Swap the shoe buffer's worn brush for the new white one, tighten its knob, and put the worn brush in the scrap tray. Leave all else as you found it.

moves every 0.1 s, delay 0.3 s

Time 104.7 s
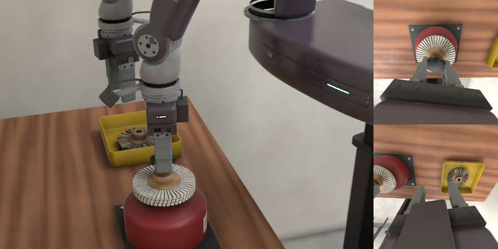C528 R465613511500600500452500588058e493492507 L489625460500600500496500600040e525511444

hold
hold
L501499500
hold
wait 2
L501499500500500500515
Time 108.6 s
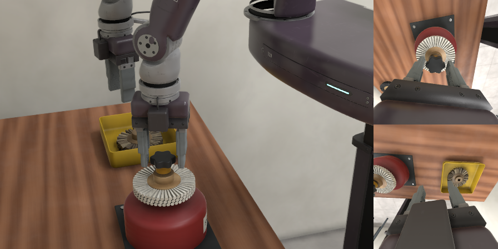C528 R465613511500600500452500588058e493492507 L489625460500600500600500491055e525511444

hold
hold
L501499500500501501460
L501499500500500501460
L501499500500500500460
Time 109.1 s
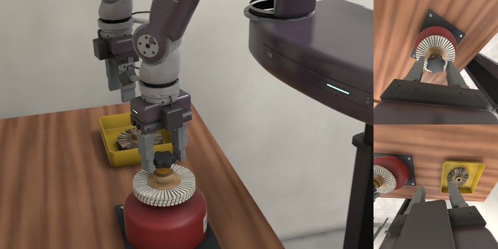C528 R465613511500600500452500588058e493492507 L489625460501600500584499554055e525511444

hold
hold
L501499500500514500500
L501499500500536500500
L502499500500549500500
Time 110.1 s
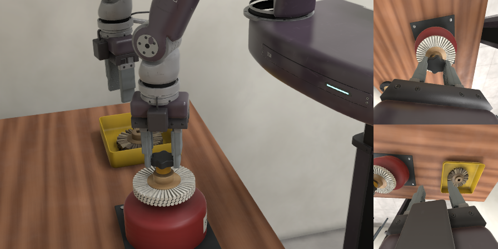C528 R465613511500600500452500588058e493492507 L489625459500600500598500481040e525511444

L503499500500553501500
L503499500500553500500
L503499499500553500500
L503499499500554500500
L504499499500553500500
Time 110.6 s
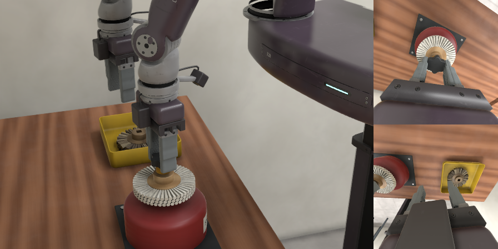C528 R465613511500600500452500588058e493492507 L488625460500600500537500407040e525511444

L504499499500552500500
L503499498500553501500
L503499498500554500500
L503499498500554500500
L503499498500553501500
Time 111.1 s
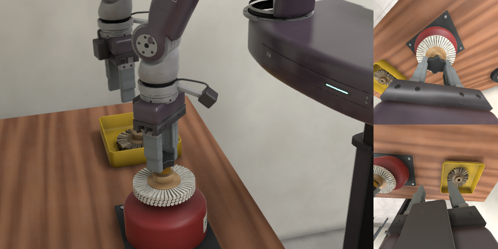C528 R465613511500600500452500588058e493492507 L488625460500600500442500419040e525511444

L503499498500553500500
L503499497500553500500
L502499497500553501500
L502499497500552500500
L502499497500553500500
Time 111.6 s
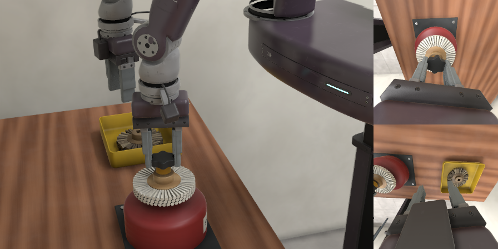C528 R465613511500600500452500588058e493492507 L489625460500600500400500507040e525511444

L501499498500553501500
L501499498500553500500
L501499498500553500500
L501499498501539500500
L501499498501517500500
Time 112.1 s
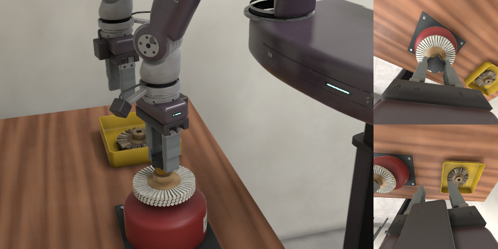C528 R465613511500600500452500588058e493492506 L489626460500600500452500588040e526511444

hold
hold
L501499499501500500515
hold
hold
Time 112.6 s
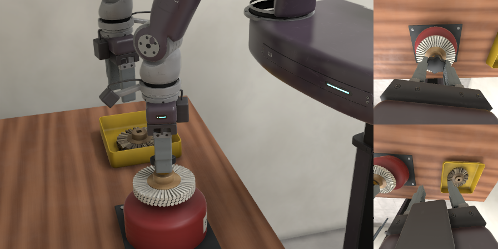C528 R465613511500600500452500588058e493492507 L489626460500600500496500600040e526511444

hold
L501499500500494500500
L501499500500475500500
L501499499500456500500
L502499499500448500500
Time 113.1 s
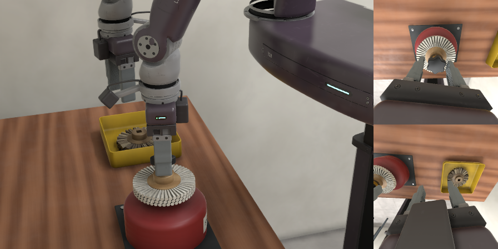C528 R465613510500600500452500588058e493492507 L489626460500600500495500600055e525511444

L502499500500448500500
L501499500500448500500
L501499500500447500500
L501499500500447500500
L501499500500446500500
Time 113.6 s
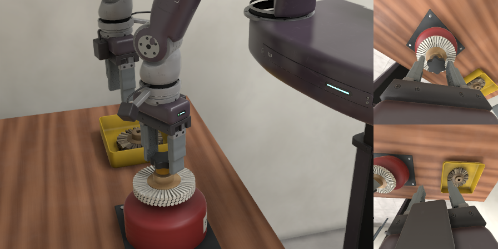C528 R465613511500600500452500588058e493492507 L489625460500600500422500563055e526511444

L501499499500447500500
L502500499500447499500
L502500499500447499500
L501499500500447500500
L501499500500447500500
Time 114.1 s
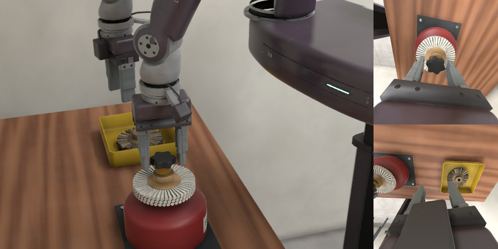C528 R465613511500600500452500588058e493492507 L489625460500600500405500468055e526511444

L502499500501446500500
L502499499500447500500
L501499499500447500500
L501499500500447500500
L501499500500447500500
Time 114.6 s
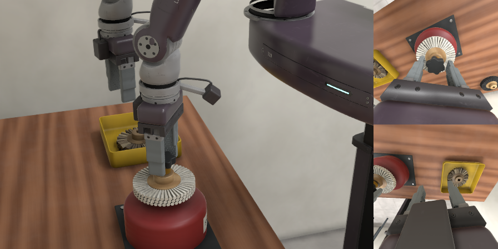C528 R465613511500600500452500588058e493492507 L489626460500600500478500403055e526511444

L502499500500448500500
L502499500500447500500
L501499499500447500500
L501499499501447500500
L501499500501447500500
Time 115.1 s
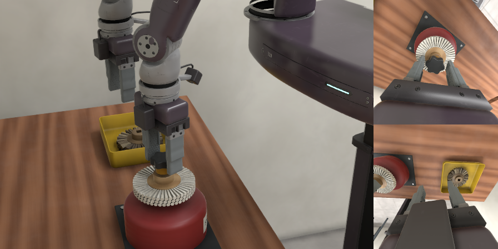C528 R465613511500600500452500588058e493492507 L489626460500600500570500429055e526511444

L502499500500448500500
L502499500499447500500
L501499500500452500500
L501499499500471500500
hold
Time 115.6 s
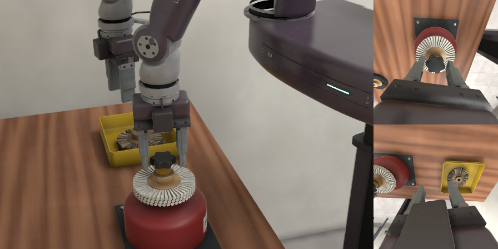C528 R465613511500600500452500588058e493492507 L489626460500600500598499521055e526511444

L501499500500499501500
hold
hold
L502500499500500500460
L502500499500500500460
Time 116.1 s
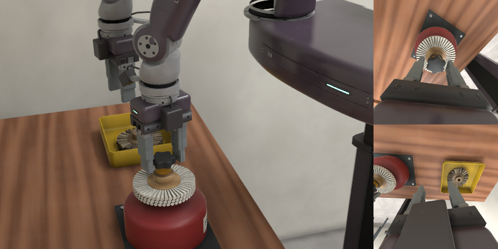C528 R465613511500600500452500588058e493492507 L489625460500600500584500554055e526511444

L502499499500500500460
hold
L502500499500506500500
L502500499500525500500
L502500499500543500500
L502500499500551500500
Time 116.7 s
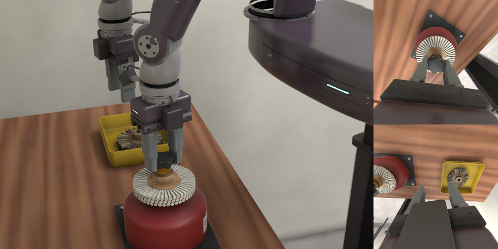C528 R465613511500600500452500588058e493492507 L489625460500600500584500554040e526511444

L502500500500554500500
Re501500501 L502500500500554500500e497499502
L502500500500554500500
L502500499500553501500
L503500499500553501500
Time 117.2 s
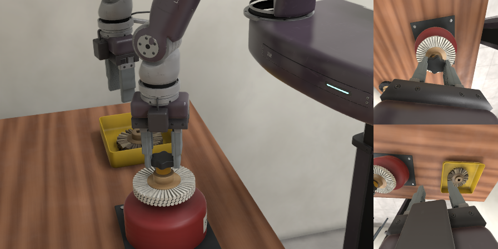C528 R465613511500600500452500588058e493492507 L489626460500600500600500492040e526511444

L503500499500553501500
L503500499500554501500
L503500499500554501500
L503500499500553501500
L503500499500554501500
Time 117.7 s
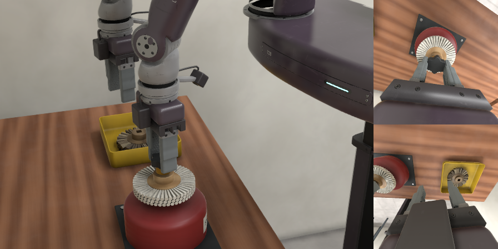C528 R465613511500600500452500588058e493492507 L488626460500600500537500407040e525511444

L503500499500554501500
L503500498500553501500
L503500498500553501500
L503500498500553501500
L503500498500553500500
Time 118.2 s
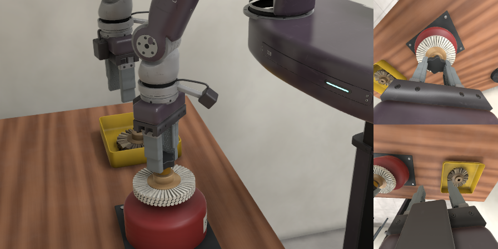C528 R465613511500600500452500588058e493492506 L488626460500600500441500419040e525511444

L502500498500554500500
L502500498500553501500
L502500498500554501500
L502500498500554500500
L502500498500553500500
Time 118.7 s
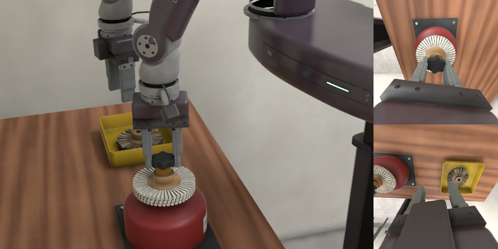C528 R465613511500600500452500588058e493492506 L489626460500600500400500506040e525511444

L502500498501553500500
L502500498501553500500
L501500498500548500500
L501500498501528500500
L501500499501509500500
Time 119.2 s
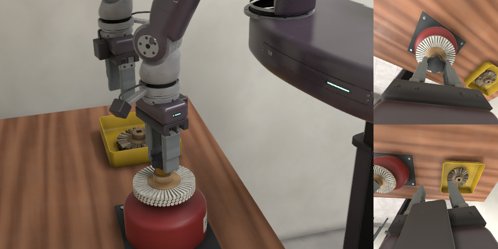C528 R465613511500600500452500588058e493492506 L489626460500600500452500588040e525511444

hold
hold
L501499499500500500500
hold
hold
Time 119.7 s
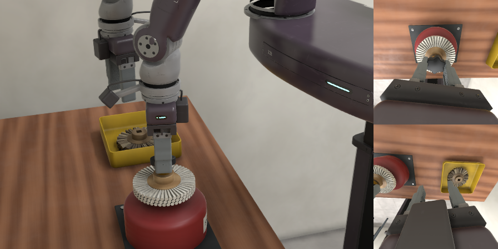C528 R465613511500600500452500588058e493492506 L489626460500600500496500600040e525511444

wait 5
L501499499500500500515
hold
L501499500500499500500
L501499500501484500500
L502500500501463500500
L502500499500450500500
